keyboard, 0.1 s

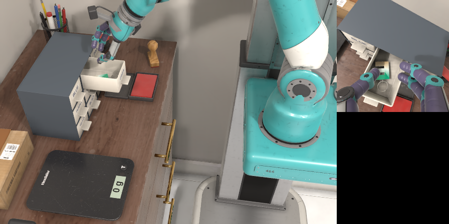R -170 587 778, -61 79 5, -25 -25 94, 27, tips 0 -27 122, 10 17 123, -10 14 123. Camera 792, 0 72 70, 100 0 0

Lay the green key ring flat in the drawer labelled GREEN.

> d1 z5 thumb 0 1 0 index 0 8 0 middle 0 11 0
